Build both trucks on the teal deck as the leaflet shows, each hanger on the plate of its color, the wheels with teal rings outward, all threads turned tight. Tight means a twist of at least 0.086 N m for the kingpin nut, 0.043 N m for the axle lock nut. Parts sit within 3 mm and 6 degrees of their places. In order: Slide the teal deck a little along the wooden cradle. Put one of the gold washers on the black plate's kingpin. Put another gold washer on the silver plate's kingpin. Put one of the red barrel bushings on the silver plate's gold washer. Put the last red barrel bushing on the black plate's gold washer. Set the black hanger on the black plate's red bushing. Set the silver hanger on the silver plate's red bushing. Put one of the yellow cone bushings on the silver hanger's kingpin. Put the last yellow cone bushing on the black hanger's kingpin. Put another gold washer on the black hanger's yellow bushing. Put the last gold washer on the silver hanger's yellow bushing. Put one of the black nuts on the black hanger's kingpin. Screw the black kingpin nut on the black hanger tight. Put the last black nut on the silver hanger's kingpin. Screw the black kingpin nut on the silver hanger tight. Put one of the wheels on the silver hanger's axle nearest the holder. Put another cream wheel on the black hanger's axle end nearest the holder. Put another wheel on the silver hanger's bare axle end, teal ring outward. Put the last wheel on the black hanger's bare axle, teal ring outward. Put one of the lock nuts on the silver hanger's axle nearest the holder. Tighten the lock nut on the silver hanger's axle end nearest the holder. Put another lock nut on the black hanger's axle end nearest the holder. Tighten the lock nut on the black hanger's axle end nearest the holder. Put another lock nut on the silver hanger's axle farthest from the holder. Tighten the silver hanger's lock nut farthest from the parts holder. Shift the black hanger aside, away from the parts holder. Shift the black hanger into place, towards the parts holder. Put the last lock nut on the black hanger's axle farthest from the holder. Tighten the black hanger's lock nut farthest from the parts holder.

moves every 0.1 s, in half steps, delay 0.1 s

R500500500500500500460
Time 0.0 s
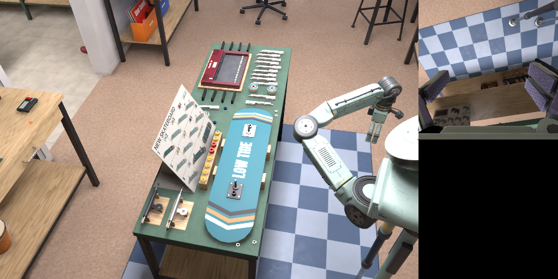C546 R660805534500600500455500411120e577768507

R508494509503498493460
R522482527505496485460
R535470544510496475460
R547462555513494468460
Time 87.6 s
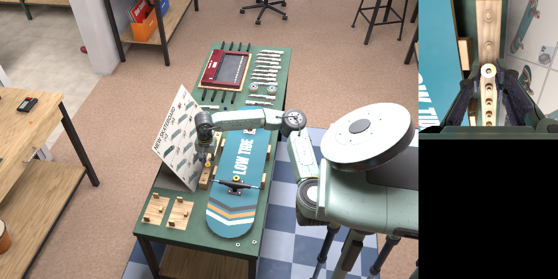C546 R478822518500600501403500525024e568772520

R556456559
R570460574
R573462574
R571464575
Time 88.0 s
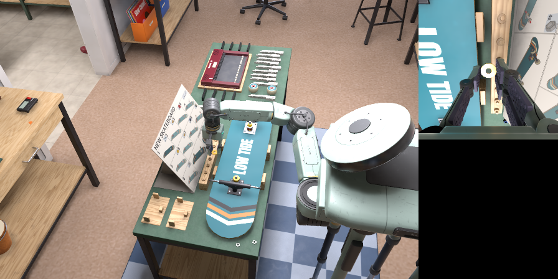C546 R488812528500600500403500525024e576769520

R573468577
R575474578
R575482578
R577490581
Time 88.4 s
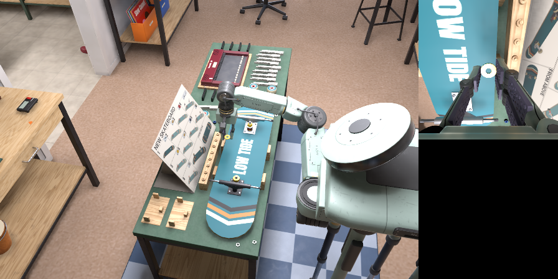C546 R503805544500600500403500525024e587768518

R577494581
R576498579
R575500578
R562500565
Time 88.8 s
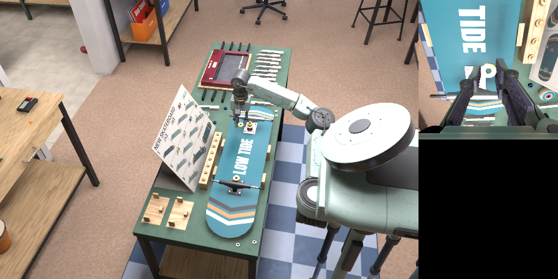C546 R519803561500600500403500525024e594769517

R548500550
R527500528
hold
hold
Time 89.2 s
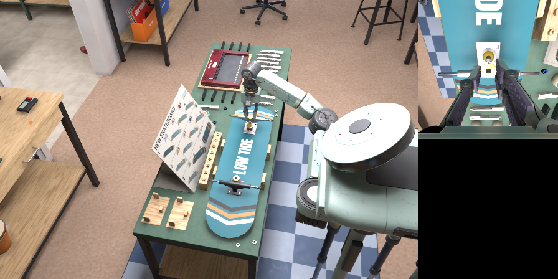C546 R530803571500600500403500525024e597770517

hold
hold
hold
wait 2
R494510487
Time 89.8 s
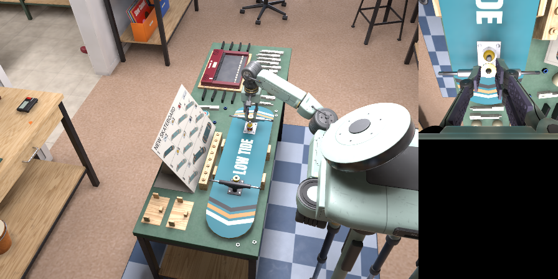C546 R530803571500600501403500525024e597770517

R491522475
R493526478
R497522492
R500524500
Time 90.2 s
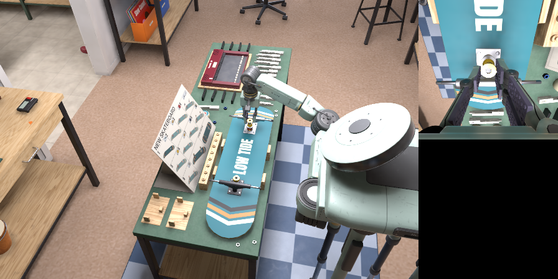C546 R529807568500600501403500525024e599771517

R500526500
R500520500
hold
hold
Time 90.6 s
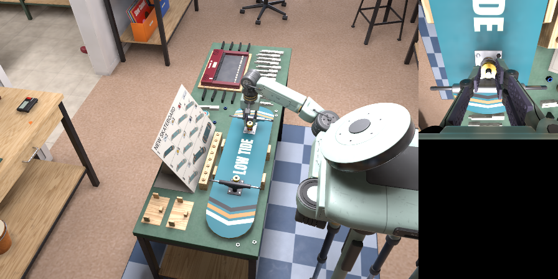C546 R529811568500600501403500525024e600774517

hold
R500500500500500500512
hold
hold
hold
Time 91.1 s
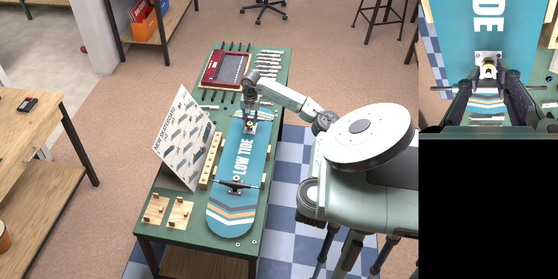C546 R529811568500600501403500525032e600774517

hold
hold
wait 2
R497480499
R490460499500502500490
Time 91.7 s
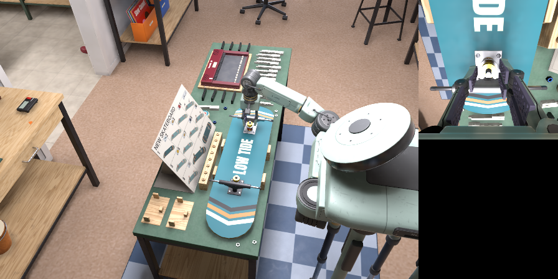C546 R529811568500600501403500525036e600774517

R461458499500508500500
R429470496500516500500
R406484493500522500500
R401492494500524500500
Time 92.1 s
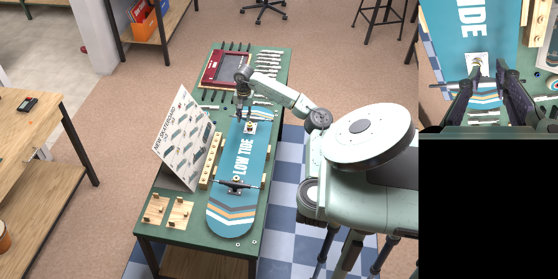C546 R519804567500600500405500532027e592770518

R414494495500522500500
R434496497500516500500
R464498499501508502500
hold
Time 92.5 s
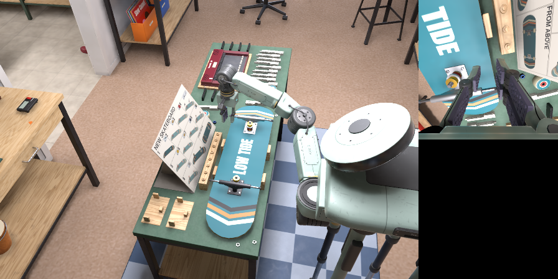C546 R502803566500600500411501545027e575768519

R500500500
hold
hold
B500495500
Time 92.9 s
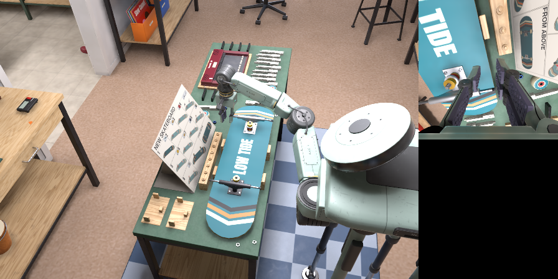C546 R502803566500600500411500545027e575768519

B502488500
B505479500
B507471500
B508465501
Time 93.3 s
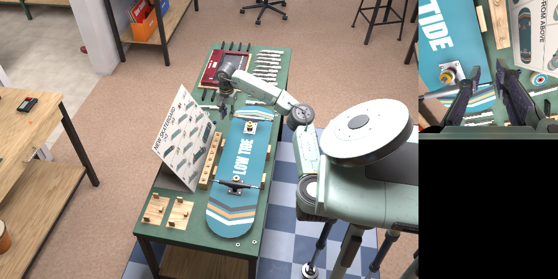C546 R502803572500600500411499545027e575768524

B508461501
B508461500
B508463500
B507467500
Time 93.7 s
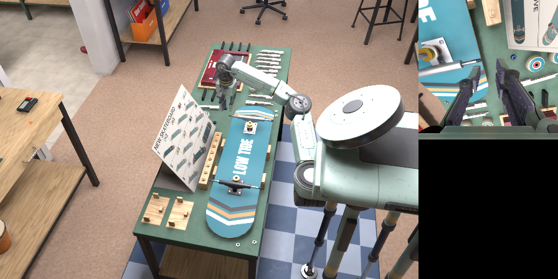C546 R503803588500600500411499545027e575768539

B506473501
B504480500
B502490500
hold
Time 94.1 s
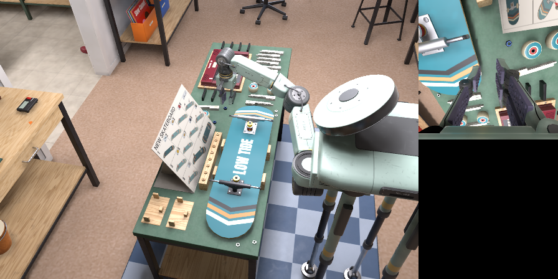C546 R503803599500600500411500545027e575768551

hold
hold
hold
hold
R488516500500504500500
